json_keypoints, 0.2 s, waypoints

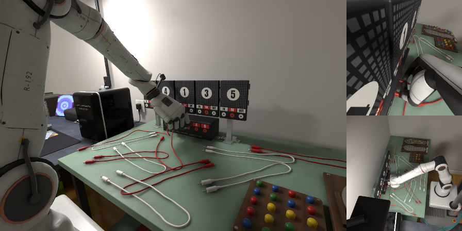R 653 48 819, 40 13 -91, -4 -99 -16, 0, tips 23 54 155, 26 79 157, 9 65 89, -14 62 79, -31 60 72. Base. Camera 47 -379 1097, 77 58 -28, 59 -81 -6
{"arm": {"points": [605.5, 32.9, 927.6, 653.5, 58.2, 820.1, 652.8, 38.5, 817.0], "thumb": [23.0, 53.7, 154.6], "index": [25.9, 78.6, 157.0], "middle": [9.2, 64.6, 88.8], "ring": [-14.5, 61.8, 79.1], "little": [-31.3, 59.5, 71.8]}, "base": [0.0, 0.0, 0.000]}

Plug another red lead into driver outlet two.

{"arm": {"points": [608.0, 32.6, 929.6, 655.7, 58.8, 822.2, 655.0, 39.0, 818.9], "thumb": [27.9, 71.3, 145.7], "index": [30.0, 61.5, 146.0], "middle": [9.2, 63.8, 88.6], "ring": [-15.0, 61.5, 79.5], "little": [-31.4, 60.1, 71.3]}, "base": [0.1, 0.0, 0.000]}
